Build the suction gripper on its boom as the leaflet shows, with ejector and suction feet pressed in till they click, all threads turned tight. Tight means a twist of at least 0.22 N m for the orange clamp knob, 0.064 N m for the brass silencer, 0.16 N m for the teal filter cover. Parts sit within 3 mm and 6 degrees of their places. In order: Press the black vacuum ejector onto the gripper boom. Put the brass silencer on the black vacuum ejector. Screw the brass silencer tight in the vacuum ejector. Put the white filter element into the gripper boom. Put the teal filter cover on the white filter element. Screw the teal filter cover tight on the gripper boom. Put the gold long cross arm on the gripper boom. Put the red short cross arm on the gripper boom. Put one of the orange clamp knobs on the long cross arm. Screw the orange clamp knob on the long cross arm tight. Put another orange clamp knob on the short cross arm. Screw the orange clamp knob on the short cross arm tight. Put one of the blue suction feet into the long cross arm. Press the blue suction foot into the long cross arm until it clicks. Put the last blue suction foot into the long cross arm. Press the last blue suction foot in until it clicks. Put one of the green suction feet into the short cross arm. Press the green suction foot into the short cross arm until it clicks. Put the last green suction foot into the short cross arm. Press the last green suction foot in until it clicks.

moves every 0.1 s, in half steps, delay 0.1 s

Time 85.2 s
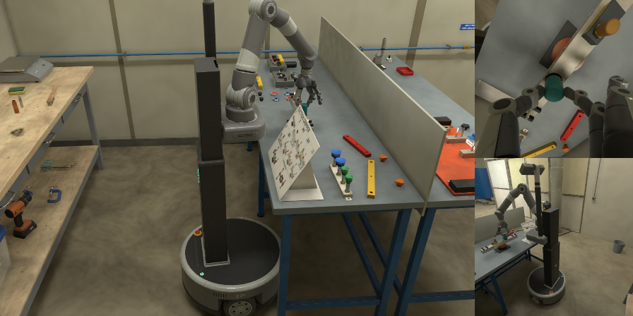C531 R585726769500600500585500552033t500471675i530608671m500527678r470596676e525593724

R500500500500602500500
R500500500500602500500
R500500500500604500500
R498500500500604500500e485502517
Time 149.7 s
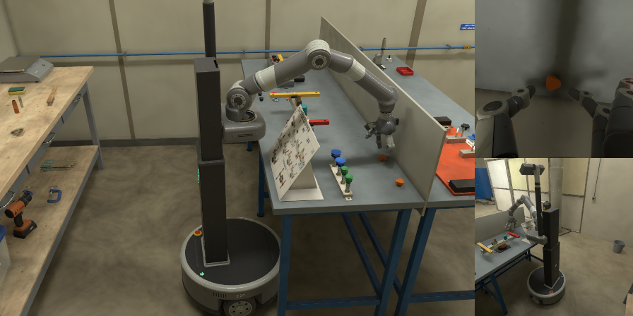C531 R673752691511599502485499599058t500456676i530621661m500537678r470624657e581632680

Rt500501500i500504496m500499500r500501500
R500504502t500510499i500502498m500492499r500497502
R504520501499498504500t500502501i500505496m500510502r500503498
R506538501499498506500
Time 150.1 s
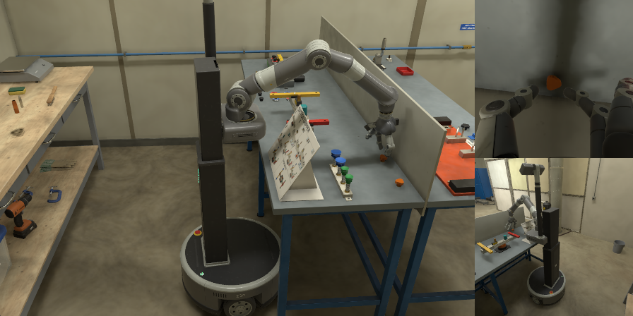C531 R673752691511599502484500599043t500462675i530619662m500528677r470622659e582633680

R508546501499500508500
R504540501499500506500t500504500m500496500
R502522500t500512500m500488500
Rt500512500i500502498
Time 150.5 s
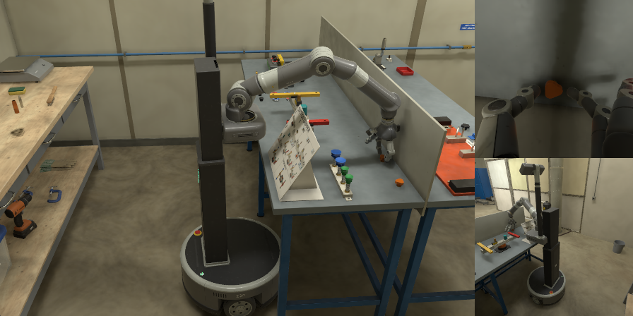C531 R674761691506600501484500599047t500463676i530623659m500533678r470624657e586640681

R500498500500500500500t500504500m500499500
Rt500507498i500501499m500489497r500499501
Rt500517494i500498502m500473489r500496504
Rt500527489i500495504m500459480r500492507
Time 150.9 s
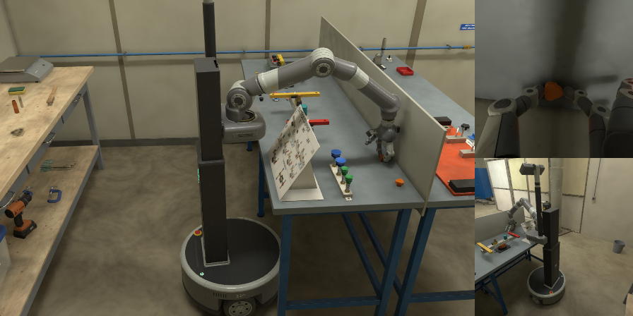C531 R674761691506600501484500599031t500471676i530622660m500525677r470624658e586640681

Rt500528488i500492506m500460479r500491507
Ri500492506m500460480r500492506
R500496500t500527489i500495504r500492506
R498478502i500498501r500492505
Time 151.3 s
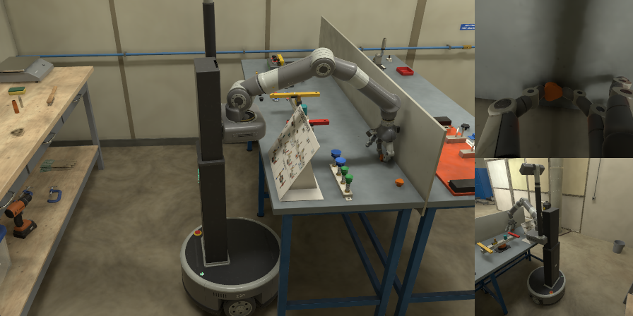C531 R674761691506600501484500599028t500473675i530609669m500524677r470614666e586640681

R495456505500498500500r500492505
R487442516500494500500
R475444534500488502500i500496502r500494503
R460448560500480502500i500494503r500494503
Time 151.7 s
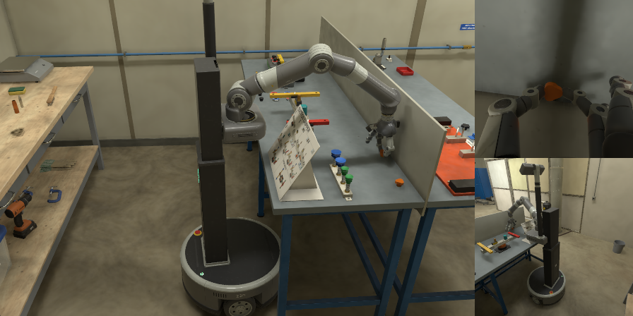C531 R672752694506600502481500598028t500473675i530608670m500524677r470605671e582632682

R446454581500474500500i500494503r500494503
R436458590500470500500i500494503r500495503
R436458594500470502500i500494503r500495502
R438458592500470502500
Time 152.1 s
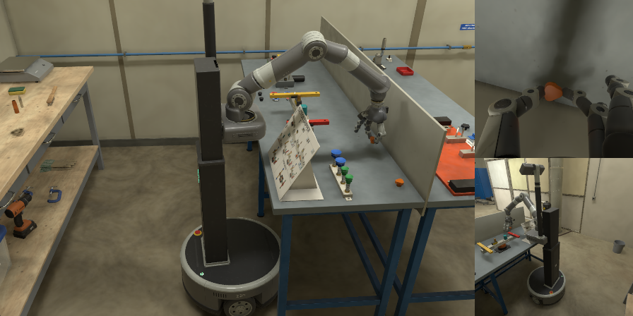C531 R662743709506600502463500593028t500473675i530601673m500524677r470599675e576622686

R436458592500470502500i500495502
R436458592500470502500
R436458592502470502500
R436460592502470502500
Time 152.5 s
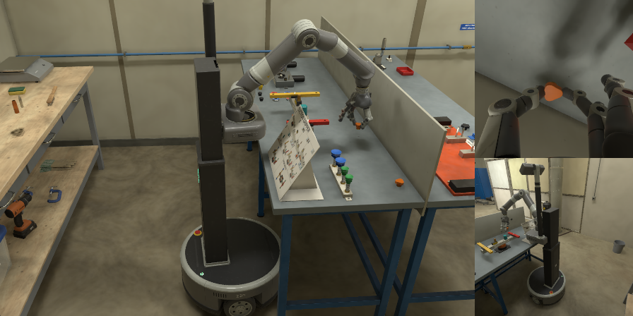C531 R647733729505600503443501582028t500473675i530595676m500524677r470595676e567612693

R438460590500470500500
R438458592500468500500
R436458592502468502500
R436460592502470502500
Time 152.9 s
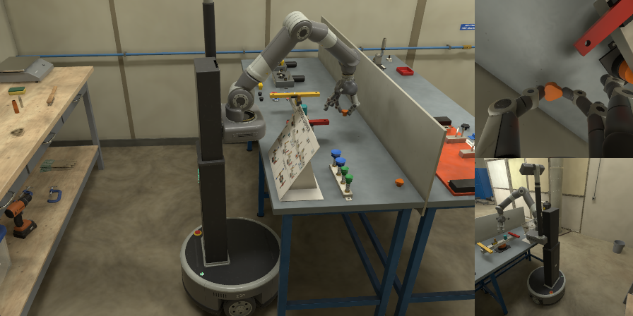C531 R633724750505600504425501566028t500473675i530595676m500524677r470595676e559606698

R438460592500470502500
R438464594500468502500
R436470594500464500500
R437476596502460500500
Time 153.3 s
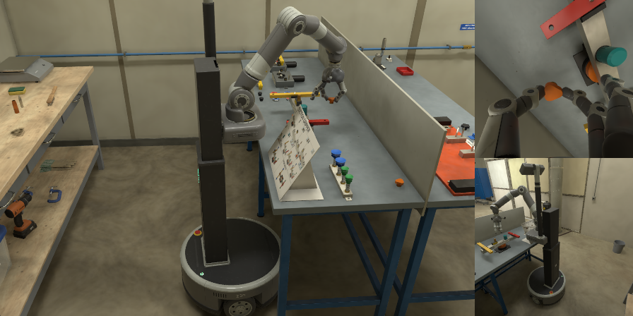C531 R617715773502600505410500543028t500473675i530595676m500524677r470595676e553602706

R437482598502458502500
R437494598500454502500e516516534
R438502600500450500500
R440512601502448500500
